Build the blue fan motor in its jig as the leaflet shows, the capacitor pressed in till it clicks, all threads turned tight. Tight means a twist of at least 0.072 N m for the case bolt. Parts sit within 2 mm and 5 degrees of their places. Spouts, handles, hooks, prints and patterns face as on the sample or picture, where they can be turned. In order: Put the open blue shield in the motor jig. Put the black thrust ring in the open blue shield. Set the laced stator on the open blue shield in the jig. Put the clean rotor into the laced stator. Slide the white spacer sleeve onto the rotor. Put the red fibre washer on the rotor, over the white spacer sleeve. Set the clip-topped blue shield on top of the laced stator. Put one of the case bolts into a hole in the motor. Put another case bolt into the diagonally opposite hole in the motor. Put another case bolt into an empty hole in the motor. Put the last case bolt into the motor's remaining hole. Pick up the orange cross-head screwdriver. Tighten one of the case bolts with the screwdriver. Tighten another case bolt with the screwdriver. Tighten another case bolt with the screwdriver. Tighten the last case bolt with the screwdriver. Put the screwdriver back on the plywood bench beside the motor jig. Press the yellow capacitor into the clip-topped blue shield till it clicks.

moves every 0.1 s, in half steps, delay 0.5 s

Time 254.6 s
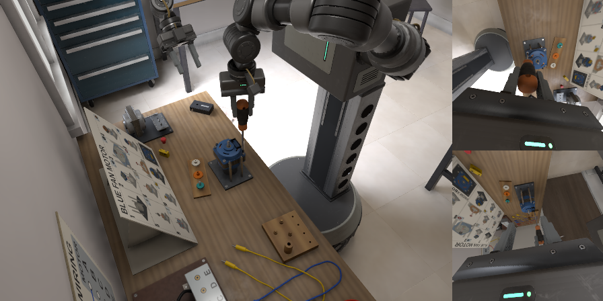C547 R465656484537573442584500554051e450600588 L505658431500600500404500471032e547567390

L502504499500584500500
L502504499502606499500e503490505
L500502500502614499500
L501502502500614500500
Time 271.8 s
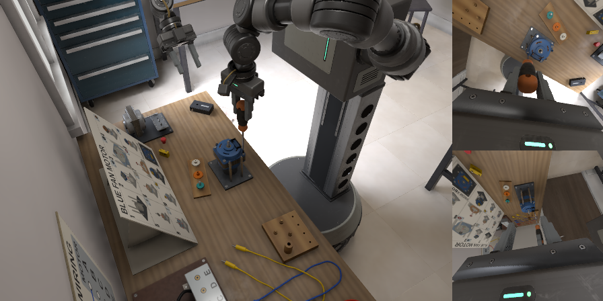C547 R465656484537573442584500554051e450600588 L505659431500600500426500567032e548566391

L502502499500616500500
L502502499500616500500e505488511
L500502500500616500500
L500502500499614498500
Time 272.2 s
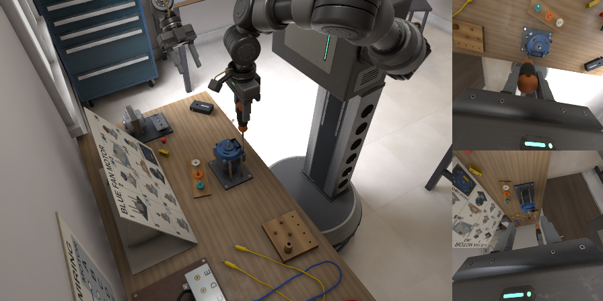C547 R465656484537573442584500554051e450600588 L505660431500600500476500597032e548564392

L500502500499612498500e501488513
L500502500500614500500
L500502500500616500500
L500502500500614500500e501488513
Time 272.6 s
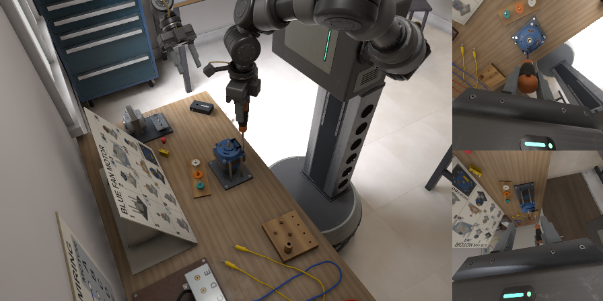C547 R465656484537573442584500554051e450600588 L505660431500600500556500583032e549562394

L500502500499614498500
L500500500500496500500
hold
hold
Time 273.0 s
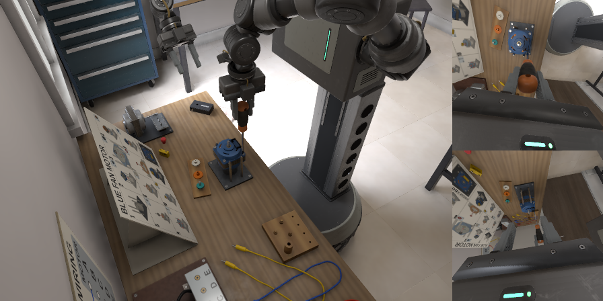C547 R465656484537573442584500554051e450600588 L505660431499600500599501517032e550559396

hold
hold
L498500501497514499500
L498502501497528499500
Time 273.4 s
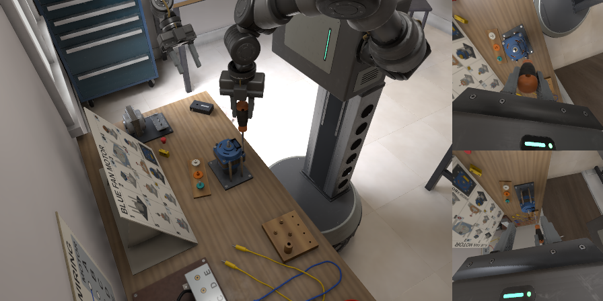C547 R465656484537573442584500554051e450600588 L505660431500600500600500499032e550559397

L498502501499536498500
L500502500500534500500
L499502498500522500500
L500502500500510500500
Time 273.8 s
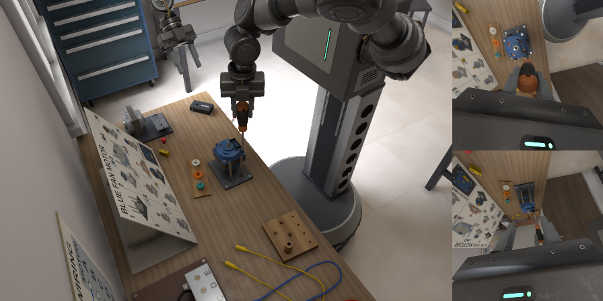C547 R465656484537573442584500554051e450599588 L505660431500600500600500496032e550559397

hold
hold
L500502500500492500500
L500500500501484502500
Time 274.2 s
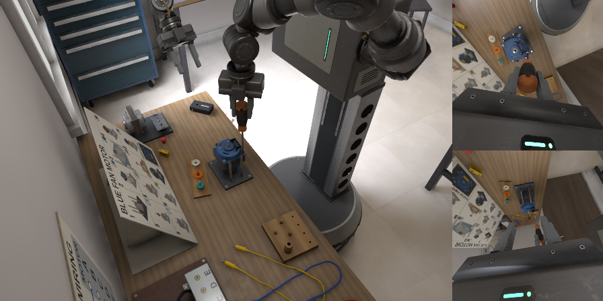C547 R465656484537573442584500554051e450599588 L505660431500600499597500475032e549558398

L500494500501486502500
L500488500500492500500
L496470498500482500500
L486460492501468502500e518482505
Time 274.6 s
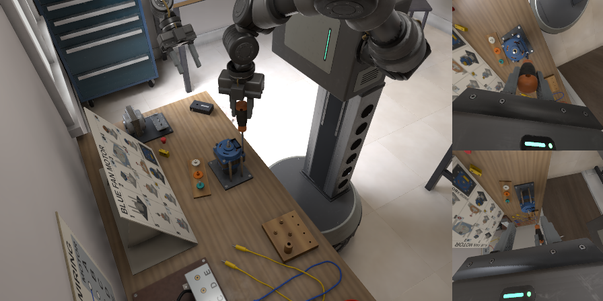C547 R465656484537573442584500554051e450599588 L505660431500600499597499476032e549558398

L457466477501460502500
L432484463500460500500
L433498462500460500500
L451502471500454500500
